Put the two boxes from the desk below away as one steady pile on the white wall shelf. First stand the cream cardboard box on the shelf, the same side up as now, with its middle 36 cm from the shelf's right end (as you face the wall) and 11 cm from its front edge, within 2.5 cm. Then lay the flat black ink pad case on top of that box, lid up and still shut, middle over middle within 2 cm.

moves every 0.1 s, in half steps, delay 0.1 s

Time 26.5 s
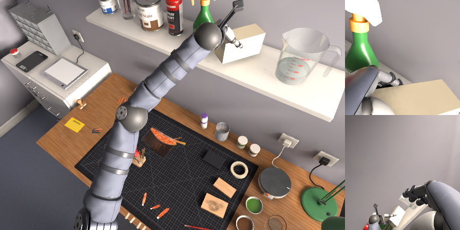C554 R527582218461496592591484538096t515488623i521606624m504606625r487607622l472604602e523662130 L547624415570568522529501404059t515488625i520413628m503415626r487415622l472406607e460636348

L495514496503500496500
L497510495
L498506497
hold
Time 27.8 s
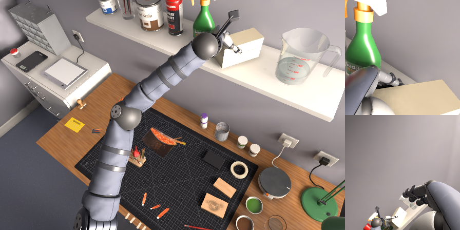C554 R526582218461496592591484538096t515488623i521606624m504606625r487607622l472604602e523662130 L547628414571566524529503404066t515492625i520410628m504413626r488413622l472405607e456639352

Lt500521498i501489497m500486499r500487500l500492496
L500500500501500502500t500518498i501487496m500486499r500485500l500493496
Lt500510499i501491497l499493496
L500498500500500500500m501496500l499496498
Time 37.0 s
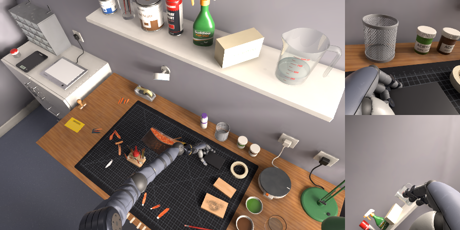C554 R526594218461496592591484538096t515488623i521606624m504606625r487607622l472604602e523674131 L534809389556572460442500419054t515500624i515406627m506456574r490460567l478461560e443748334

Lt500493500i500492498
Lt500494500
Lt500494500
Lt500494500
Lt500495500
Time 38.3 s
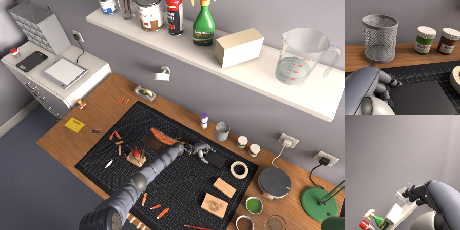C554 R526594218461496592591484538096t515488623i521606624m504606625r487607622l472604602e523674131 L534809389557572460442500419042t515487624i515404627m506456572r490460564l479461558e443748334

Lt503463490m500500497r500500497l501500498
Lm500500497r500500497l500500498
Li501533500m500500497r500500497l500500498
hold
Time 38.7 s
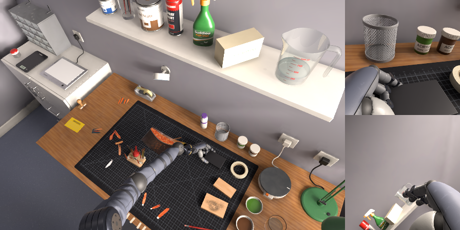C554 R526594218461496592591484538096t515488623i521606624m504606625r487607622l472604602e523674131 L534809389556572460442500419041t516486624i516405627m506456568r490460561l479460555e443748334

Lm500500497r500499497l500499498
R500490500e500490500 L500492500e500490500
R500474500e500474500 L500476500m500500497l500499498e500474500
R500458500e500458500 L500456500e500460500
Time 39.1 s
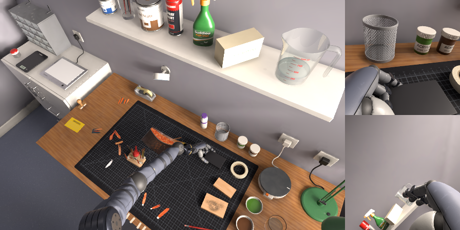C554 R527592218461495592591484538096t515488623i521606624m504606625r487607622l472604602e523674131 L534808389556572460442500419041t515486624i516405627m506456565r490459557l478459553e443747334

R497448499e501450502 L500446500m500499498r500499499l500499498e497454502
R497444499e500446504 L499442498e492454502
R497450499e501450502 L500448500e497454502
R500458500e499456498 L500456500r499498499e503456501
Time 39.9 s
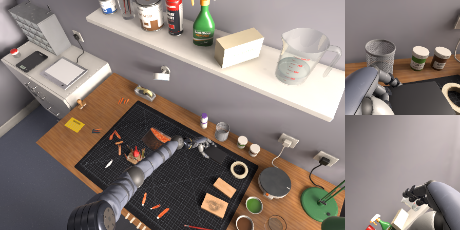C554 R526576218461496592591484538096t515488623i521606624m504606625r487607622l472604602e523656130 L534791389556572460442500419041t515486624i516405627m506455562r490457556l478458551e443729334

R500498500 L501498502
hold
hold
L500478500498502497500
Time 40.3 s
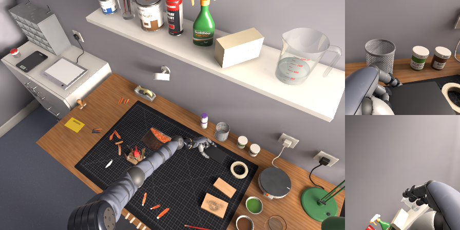C554 R527576218461496592591484538096t515488623i521606624m504606625r487607622l472604602e523656130 L534791389556572460442500419041t515486624i516405627m506455562r490457556l478458551e443730334

L500452500497502495500
L498424501496504493500
L495408498495508491500
L492396498
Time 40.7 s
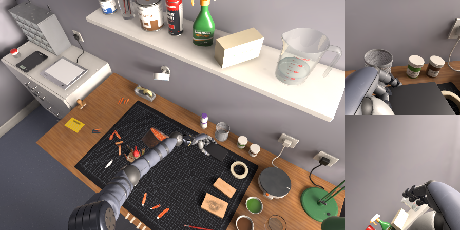C554 R527576218461496592591484538096t515488623i521606624m504606625r487607622l472604602e523656130 L534779389558569457440500420041t515486624i516405627m506455562r490457556l478458551e438729335

L488392495498500497500e435468531
L487392489
L485394485t505464490i501532500
L483394482497502499500
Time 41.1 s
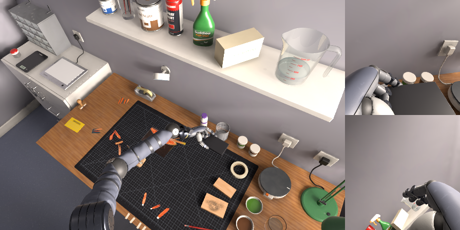C554 R527576218461496592591484538096t515488623i521606624m504606625r487607622l472604602e523656131 L532757388559567456440501420041t515486624i515405627m506455562r490457556l478458551e425722342

L482394480
L479394479
L478394478500498500500
L478396478
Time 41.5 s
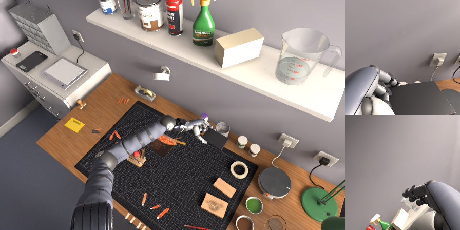C554 R527576218461496592591484538096t515488623i521606624m504606625r487607622l472604602e523656130 L527735384559567455439501420041t517486624i515405626m506455562r490457556l478458551e415714346

L478396478497496499500
L478396478497496499500t502464491
L480396477498496501500
L482396480498494501500
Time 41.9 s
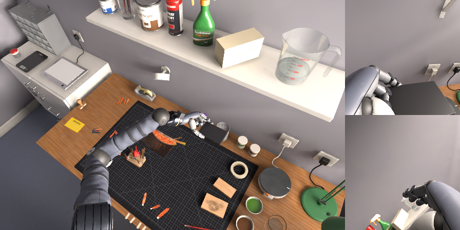C554 R526576218461496592591484538096t515488623i521606624m504606625r487607622l472604602e523656131 L523713379561567457442500418041t516486625i515405626m506455562r490457556l478458551e410708348

L484394484500492500500
L488392486500492500500e505460522
L490392487500492500500
L495392491500490500500
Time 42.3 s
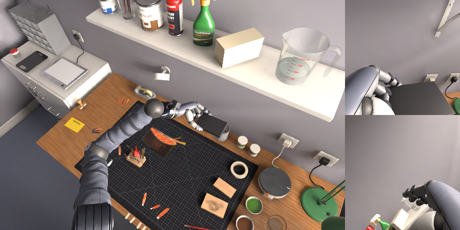C554 R527576218461496592591484538096t515488623i521606624m504606625r487607622l472604602e523656131 L520690376563567461447500415041t516486625i515405626m506455562r490457556l478458551e410702352

L497392495499490498500
L501392497501490497500
L501392502502488499500
L502390503502486499500
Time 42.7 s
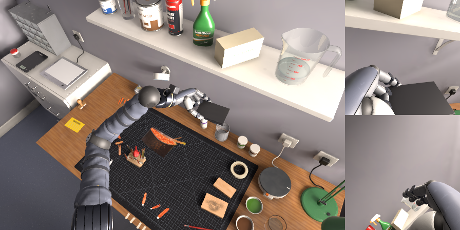C554 R527576218461496592591484538096t515488623i521606624m504606625r487607622l472604602e523656131 L519667375566567466454500411041t516486625i515405626m506455562r490457556l478458551e415691357

L503392501499484498500
L503392501501484497500
L504392503501482497500
L508392507502480499500
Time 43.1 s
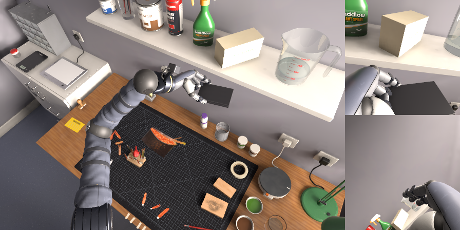C554 R527576218461496592591484538096t515488623i521606624m504606625r487607622l472604602e523656131 L520644376570566474465501407041t516486625i515405626m506455562r490457556l478458551e420674362

L512394514500476500500
L521402525500470500500
L529412536501466497500t502464490e540404485
L538430548502464499500
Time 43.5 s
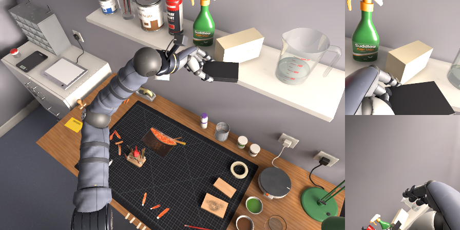C554 R526576218461496592591484538096t515488623i521606624m504606625r487607622l472604602e523656131 L524623381574566488483501401041t516486625i515405626m506455562r490457556l478458551e426652361

L544450558500464500500
L549468567500462500500
L551482570500462500500
L548492565500464500500
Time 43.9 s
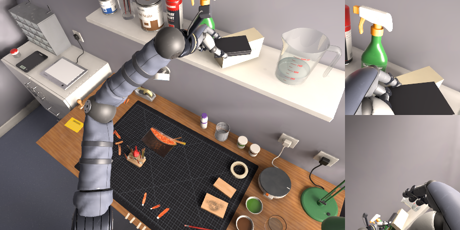C554 R526576218461496592591484538096t515488623i521606624m504606625r487607622l472604602e523656130 L533613394575566508510501400041t514486625i515405626m506455562r490457556l478458551e436635356

L543496556500466500500
L538500552500472500500
L535506551500482500500
L527516544
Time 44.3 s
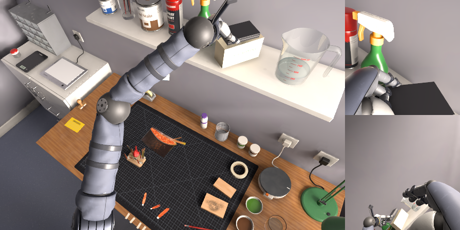C554 R527576218461495592591484538096t515488623i521606624m504606625r487607622l472604602e523656130 L542612406571567523531500405041t514486625i515405626m506455562r490457556l478458551e450625349

L518522533
L508516518500498500500
L501506506
L499500498
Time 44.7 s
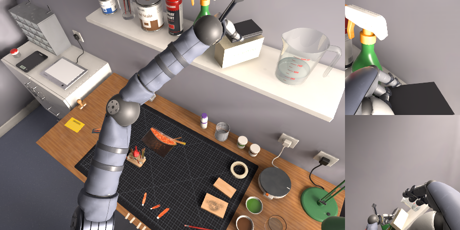C554 R527576218461496592591484538096t515488623i521606624m504606625r487607622l472604602e523656130 L546616413570567525533500406041t514486625i515405626m506455562r490457556l478458551e458625347

hold
hold
hold
L498508501501500497500
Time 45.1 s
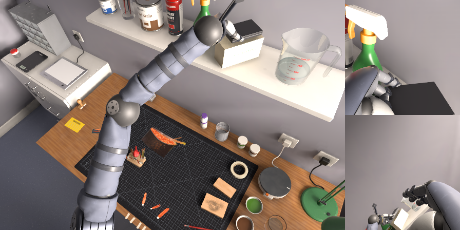C554 R527576217461496592591484538096t515488623i521606624m504606625r487607622l472604602e523656131 L546616412570567525533500406041t514486625i515405626m506455562r490457556l478458551e458625347

L498514501
L496518500501500497500i502531501
L497514499501500497500
L499512498
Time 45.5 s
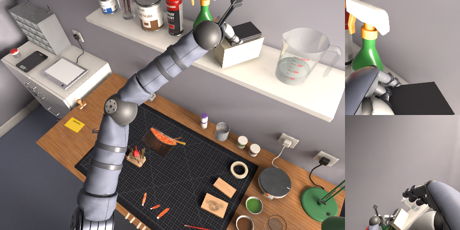C554 R527576218461496592591484538096t515488623i521606624m504606625r487607622l472604602e523656130 L546619412571566525533500406041t514486625i515404626m506455562r490457556l478458551e455627348

L499508498
L499504498t504465491
hold
hold
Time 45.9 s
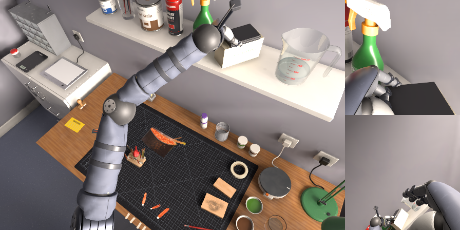C554 R527576218461496592591484538096t515488623i521606624m504606625r487607622l472604602e523656130 L546620412571565525533500406041t514485625i515404626m506455562r490457556l478458551e454628350

L500500500t503473495i500524502
L500502500t501491499i500508501
Lt500501500i500499500
Lt500502500i501498500
Lt500503500i501498500
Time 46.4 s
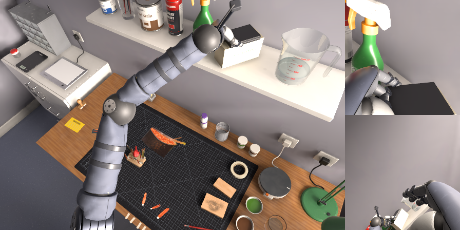C554 R527576218461496592591484538096t515488623i521606624m504606625r487607622l472604602e523656130 L546621412571565525533500406043t514487625i515402626m506455562r490457556l478458551e454628350

Lt500503500i500498500
Lt501519499i500496499m500501505r500502504l501502504
L499498503t501523498i500495498m500501506l500501503
L497498504t501517499m500499507r500502507l501502506
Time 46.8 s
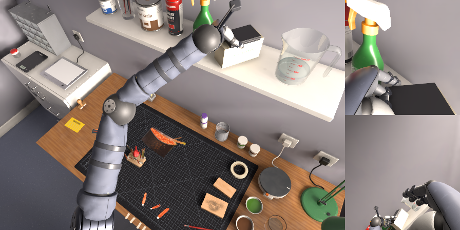C554 R527576218461496592591484538096t515488623i521606624m504606625r487607622l472604602e523656130 L546621412571565525533500406058t515499625i516398625m506456565r490458558l478459553e454628350

L498498505m500500506r500500504l500501503
L497498506i500498500m500500505r500500504
L495496507m500501504l500500502
L488484502r500500502
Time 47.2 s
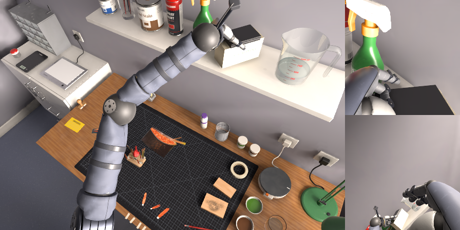C554 R527576218461496592591484538096t515488623i521606624m504606625r487607622l472604602e523656130 L545620414571565525533500406071t515511623i516394624m506456573r490459564l478461556e454628350

L477470492i500502501r500500502
L459464475l501500501
L441466460r500501501l501500501
L430476448e436520522
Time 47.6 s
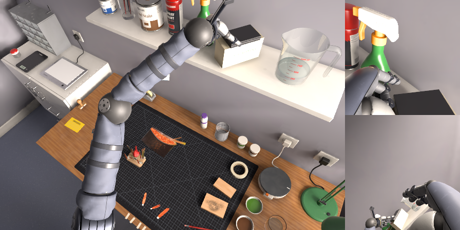C554 R527576218461496592591484538096t515488623i521606624m504606625r487607622l472604602e523656130 L539614411572565525533500406070t515511623i516396624m506457574r490459566l478461559e450627350

L427488442l500500501
L432496444
L442500450
L453500457
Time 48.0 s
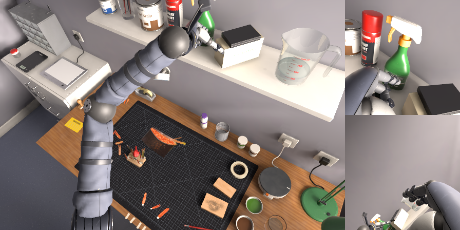C554 R526576218461496592591484538096t515488623i521606624m504606625r487607622l472604602e523656131 L524612399572565526533500406070t515511623i516396624m506457574r490460566l478461559e438632354

L463498466
L478498480
hold
hold
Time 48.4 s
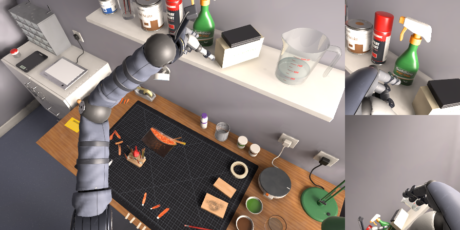C554 R526576217461496592591484538096t515488623i521606624m504606625r487607622l472604602e523656131 L518611393572565525533500406070t515511623i516396624m506457574r490460566l478461560e432635356

hold
hold
hold
L499500498
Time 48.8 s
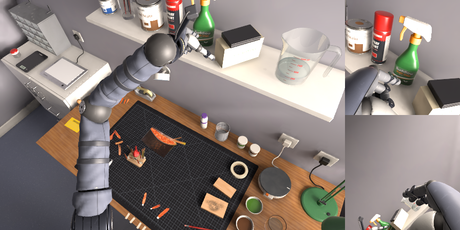C554 R527576218461496592591484538096t515488623i521606624m504606625r487607622l472604602e523656131 L518612394571565525533500406070t515511623i516396624m506457574r490460566l478461560e432635356

hold
hold
hold
hold
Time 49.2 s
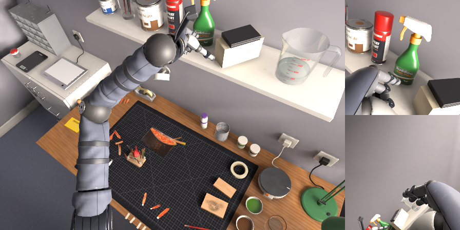C554 R526576218461496592591484538096t515488623i521606624m504606625r487607622l472604602e523656131 L518612393571565525533500406070t515511623i516396624m506457574r490460566l478461560e432635356

hold
hold
hold
hold
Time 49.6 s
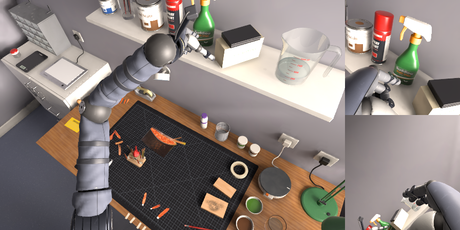C554 R526576218461496592591484538096t515488623i521606624m504606625r487607622l472604602e523656131 L518612393571565525533500406070t515511623i516396624m506457574r490460566l478461560e432635356

hold
hold
hold
hold
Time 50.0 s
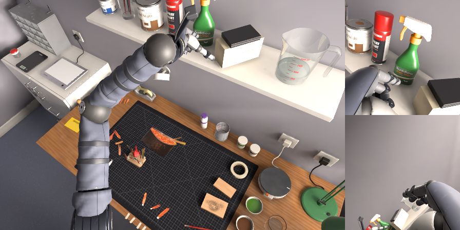C554 R526576218461496592591484538096t515488623i521606624m504606625r487607622l472604602e523656131 L518612393571565525533500406070t515511623i516396624m506457574r490460566l478461560e432635356

done
